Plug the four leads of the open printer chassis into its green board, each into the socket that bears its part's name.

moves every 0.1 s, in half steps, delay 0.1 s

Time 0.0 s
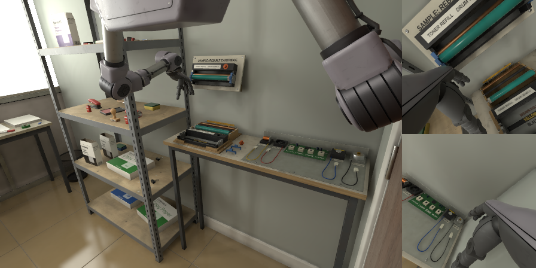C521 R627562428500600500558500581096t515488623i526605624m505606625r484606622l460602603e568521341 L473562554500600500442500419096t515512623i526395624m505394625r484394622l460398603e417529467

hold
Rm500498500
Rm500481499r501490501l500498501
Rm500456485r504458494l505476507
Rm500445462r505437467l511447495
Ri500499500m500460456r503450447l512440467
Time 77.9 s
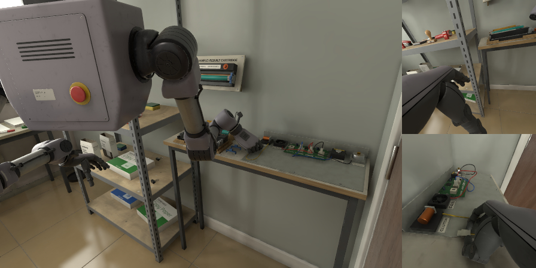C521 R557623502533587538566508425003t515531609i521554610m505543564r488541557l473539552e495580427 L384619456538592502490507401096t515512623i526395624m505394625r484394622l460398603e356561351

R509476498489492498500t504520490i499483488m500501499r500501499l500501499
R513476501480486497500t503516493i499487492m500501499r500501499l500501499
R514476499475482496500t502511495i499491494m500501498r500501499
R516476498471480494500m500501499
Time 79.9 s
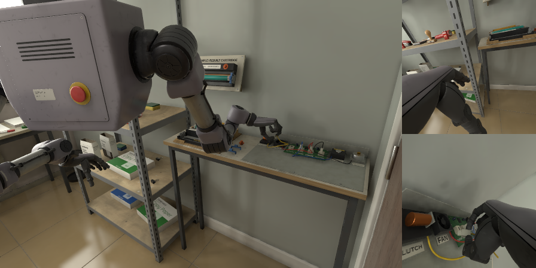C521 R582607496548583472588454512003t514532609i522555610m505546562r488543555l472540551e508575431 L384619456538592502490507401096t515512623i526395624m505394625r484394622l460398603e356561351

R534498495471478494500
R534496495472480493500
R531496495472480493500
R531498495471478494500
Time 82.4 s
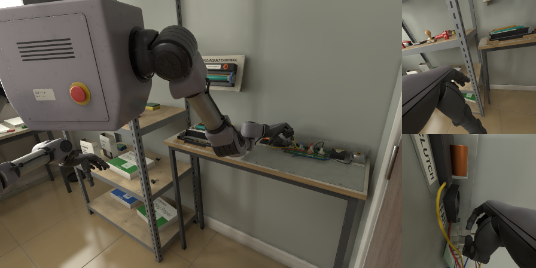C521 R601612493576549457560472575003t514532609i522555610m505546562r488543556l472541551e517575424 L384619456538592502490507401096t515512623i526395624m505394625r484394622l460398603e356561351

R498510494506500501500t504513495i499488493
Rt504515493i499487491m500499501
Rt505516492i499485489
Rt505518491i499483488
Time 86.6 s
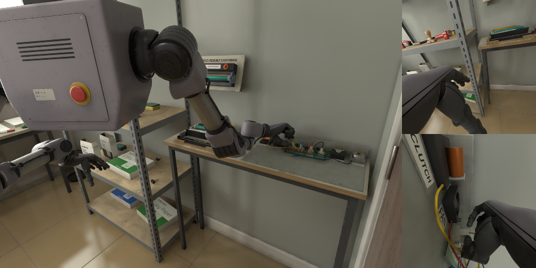C521 R600612493573554458562472573010t516529608i522564610m505543574r489540566l473538559e517576423 L384619456538592502490507401096t515512623i526395624m505394625r484394622l460398603e356561351

R492488489493502510500
R491496484494502509500
R493502488
R497508492498500501500
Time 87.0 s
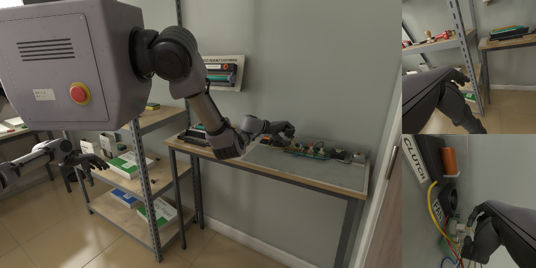C521 R598610490569557455565479573010t515529608i522564610m505543574r489540566l473538559e517576421 L384619456538592502490507401096t515512623i526395624m505394625r484394622l460398603e356561351

R499510496
R499512496
R498516494
R497520492
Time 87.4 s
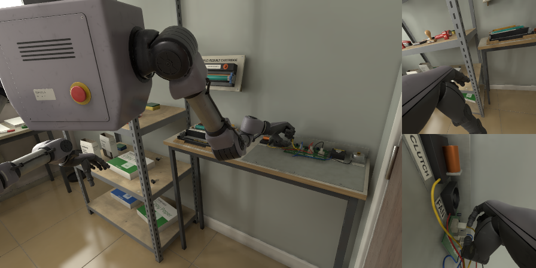C521 R598611490569557455565479573009t515529608i522563609m505543574r489540566l473538559e517577420 L384619456538592502490507401096t515512623i526395624m505394625r484394622l460398603e356561351

R496524491
R494526489
hold
hold
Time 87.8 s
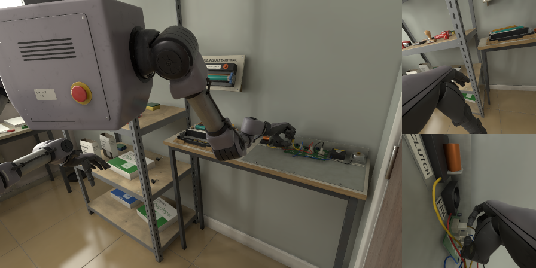C521 R599612490569557456565478573010t515529608i523565608m505543574r489540566l473538559e516577420 L385619456538592503490507401096t515512623i526395624m505394625r484394622l460398603e356561351

R490526490i500499502
R489528488
R489530488i500498503
R491532487
R489534486
R488536484
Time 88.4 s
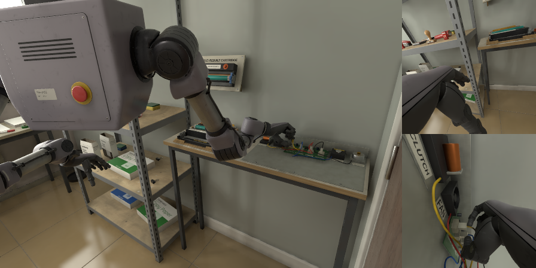C521 R599612490570557456564477573010t515529608i522564608m505543574r489540566l473538559e516577420 L385619456538592503490507401096t515512623i526395624m505394625r484394622l460398603e356561351

hold
Ri500498504
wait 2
R485540483
R484542482
R484544482
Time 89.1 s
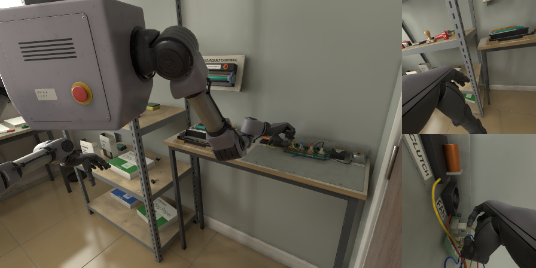C521 R599612490570557457564476573010t515529608i522564609m505543574r489540566l473538559e516577419 L385619456538592503490507401096t515512623i526395624m505394625r484394622l460398603e356561351

R484546482
R483548480
R483550480i500499504
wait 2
R488538484
R493526490
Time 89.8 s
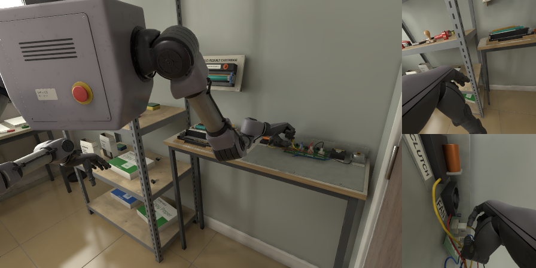C521 R599612490570557457564475573010t515529608i522564609m505543574r489540566l473538559e516578419 L385619456538592503490507401096t515512623i526395624m505394625r484394622l460398603e356561351

R496512495
R499500498
R501498502
R504498505
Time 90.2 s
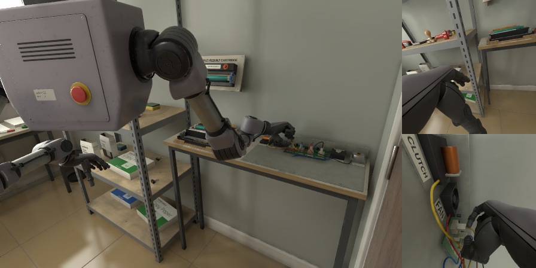C521 R598611490569558456565479573009t515529608i522563612m505543574r489540566l473538559e517577420 L384619456538592503490507401096t515512623i526395624m505394625r484394622l460398603e356562351

R507498510i500501499
R510500510
R509508508i500501497
R508514507
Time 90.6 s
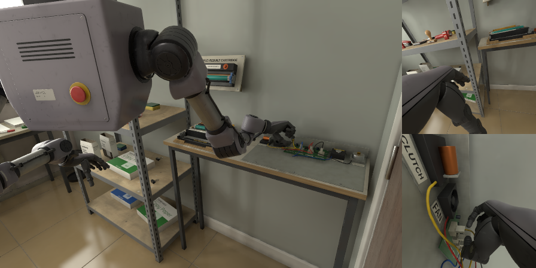C521 R600611492569557455565480573009t516529608i522563612m505543574r489540566l473538559e517575423 L384619456538592502490507401096t515512623i526395624m505394625r484394622l460398603e356561351

R504518502
R500516500
R500510500
hold
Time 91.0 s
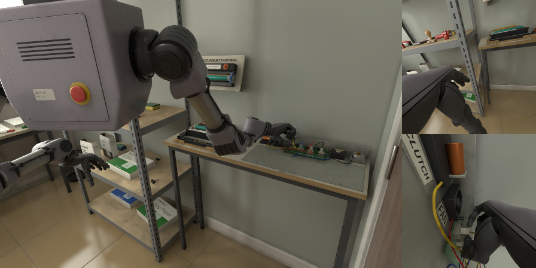C521 R601614492569557455565480573010t516529608i522564610m505543574r489540566l473538559e517575425 L384619456538592502490507401096t515512623i526395624m505394625r484394622l460398603e356561351

hold
Rt500502500i500498500
Rt500505500i500495500
hold
Ri500495500
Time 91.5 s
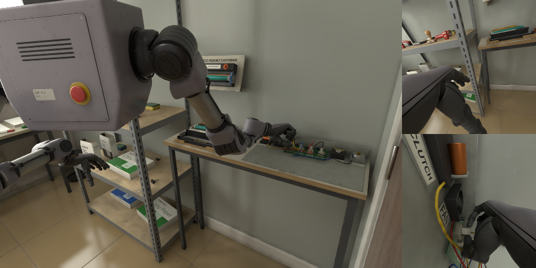C521 R601614493569557455565480573007t516531608i522562610m505543574r489540566l473538559e517574425 L384619456538592502490507401096t515512623i526395624m505394625r484394622l460398603e356561351

Rt500497500i499495500
Rt500497500i499495500
Rt501504498i500495497m500500499r500500499l500500499
Rt501511496i499491494m500500497r500500497l500500497
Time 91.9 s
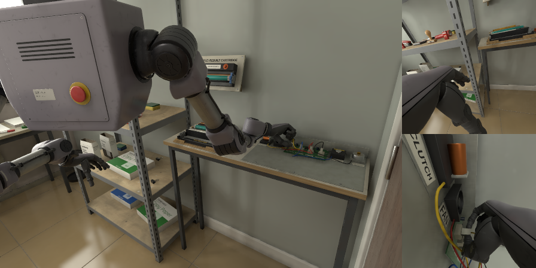C521 R601614493569557455565480573005t515530608i522557610m505543574r489540566l473538559e517574425 L384619456538592502490507401096t515512623i526395624m505394625r484394622l460398603e356561351

Rt501510497i500493495
Rt501506498i500495497m500500497r500500497l500500498
R500498500m500500497r500500497l500500498
R501498502i500494496m500500497l500500498
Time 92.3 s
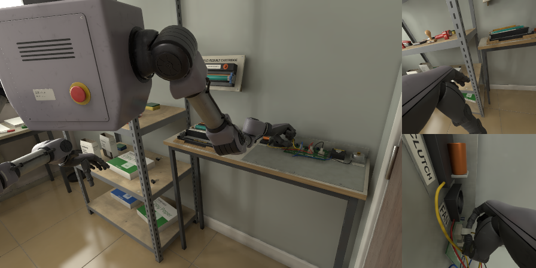C521 R601614493569557455565480573002t515533608i522556610m505544571r489540563l473538557e517574425 L384619456538592502490507401096t515512623i526395624m505394625r484394622l460398603e356561351

R501496502t501506497m500500497r500500497l500500498
Rt501507497m500500497l500501498
Rt501508497i500493496m500500497r500501497l500501498
Rt501509496i499491495m500500497l500501498
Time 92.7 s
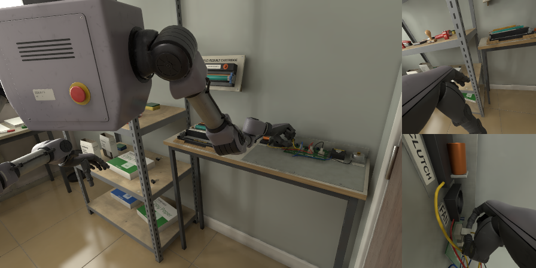C521 R601614493569557455565480573002t516533608i522556609m505544566r489540559l473538554e517574425 L384619456538592502490507401096t515512623i526395624m505394625r484394622l460398603e356561351

Rt501511495i499490494r500501498l500501498
Rt501512495i499489493m500501498r500501499
Rt502513494i499488492r500501499l500501499
R501500502r500501499
Rt502515493i499486491r500501499
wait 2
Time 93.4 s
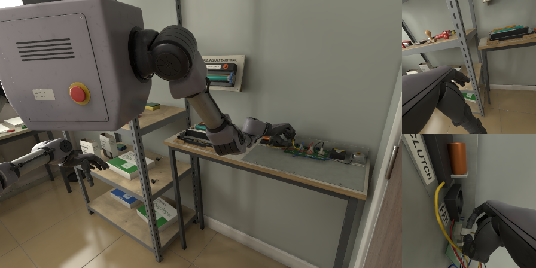C521 R601614493569557455565480573002t515533608i522556610m505545563r488543556l472540551e517574425 L384619456538592502490507401096t515512623i526395624m505394625r484394622l460398603e356561351

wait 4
Rt502514494i499487492
Rt501507497i499493496
Rt500499500i500499500
R503498500i500501500
Rt500499500
Ri500502500
Rt500499500i500502500
R500500500
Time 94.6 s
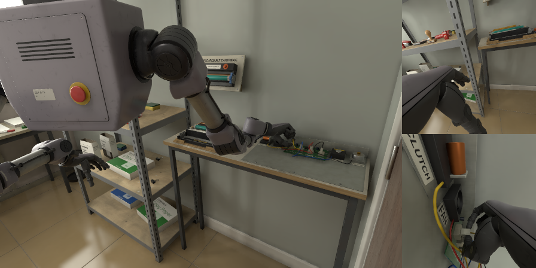C521 R601614493569557455565480573006t515530608i522558610m505545563r488543556l472540551e518574425 L384619456538592502490507401096t515512623i526395624m505394625r484394622l460398603e356561351

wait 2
Rt500501500i500499500
Rt500498500i500502500
hold
Rt500499500m500500501r500500501
Rt500501500i500502500m500499505r500498505l500499504
R498500501t500499500i500503500m500498507r500497506
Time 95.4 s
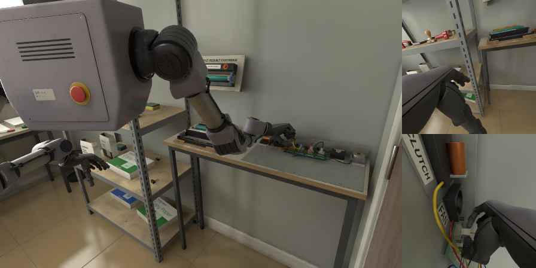C521 R601614493569557455565480573009t515528608i522561610m505545564r488543556l472540551e517574425 L384619456538592502490507401096t515512623i526395624m505394625r484394622l460398603e356561351

R497496502t501500500m500499507r500498507l500499505
R492488506m500500506r500499505l500499504
R488480507t500501500r500500504l500499504
R483470510t500498500i501503500
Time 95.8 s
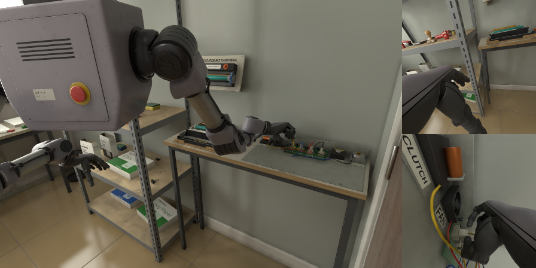C521 R600612494569557455565480573009t516528608i522564610m505543573r489540564l473538557e517574425 L384619456538592502490507401096t515512623i526395624m505394625r484394622l460398603e356561351

R481458511t500494500i501507500
R478446511t500490500i501510499m500500501
R476438505t500490500i501509500
R472434496
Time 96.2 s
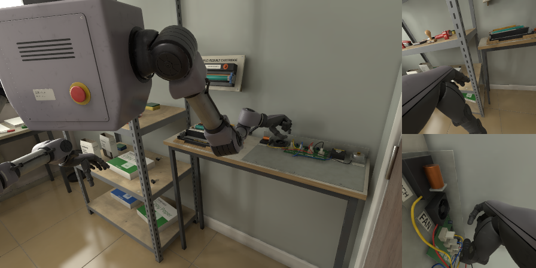C521 R595602496569557455565480573021t516521608i523572610m505543574r489540566l473538559e515575425 L384619456538592502490507401096t515512623i526395624m505394625r484394622l460398603e356561351

R467436485
R462440478i500501500
R458446474
R465460476
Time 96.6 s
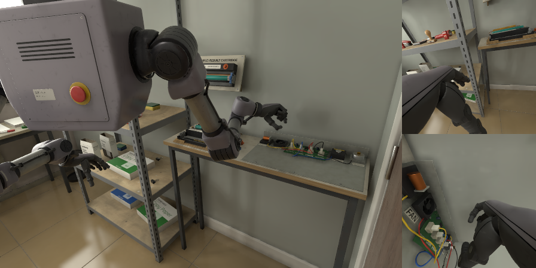C521 R588588492569557455565480574027t516517608i524576610m505543574r489540566l473538559e514578421 L384619456538592502490507401096t515512623i526395624m505394625r484394622l460398603e356561351

R478474484
R488484491
hold
hold
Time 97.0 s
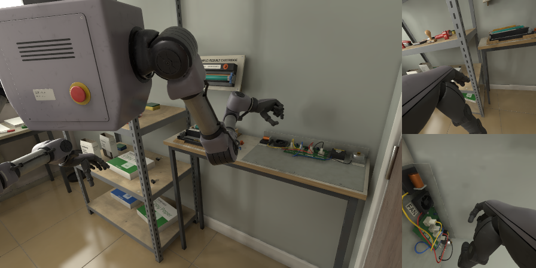C521 R583583489569557455565480573028t516517608i524576610m505543574r489540566l473538559e512579418 L384619456538592502490507401096t515512623i526395624m505394625r484394622l460398603e356561351

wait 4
R498500501
hold
hold
hold
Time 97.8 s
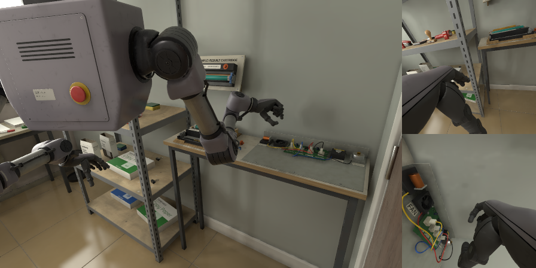C521 R583583489569557455565480573028t516517608i524576610m505543574r489540566l473538559e511579419 L384619456538592502490507401096t515512623i526395624m505394625r484394622l460398603e356561351

hold
hold
hold
hold
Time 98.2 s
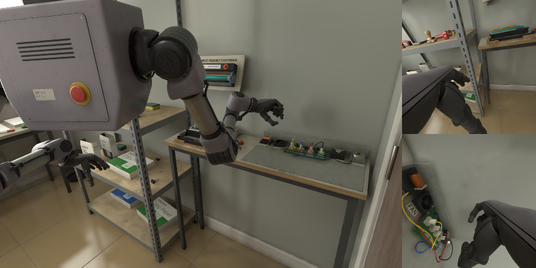C521 R583583489569557455565480573028t516517608i524576610m505543574r489540566l473538559e511579419 L384619456538592502490507401096t515512623i526395624m505394625r484394622l460398603e356561351

hold
hold
hold
hold
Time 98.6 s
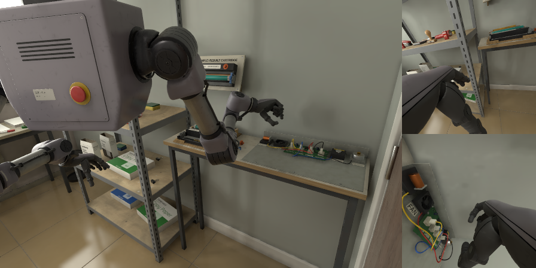C521 R583583489569557455565480573028t516517608i524576610m505543574r489540566l473538559e511579419 L384619456538592502490507401096t515512623i526395624m505394625r484394622l460398603e356561351

done
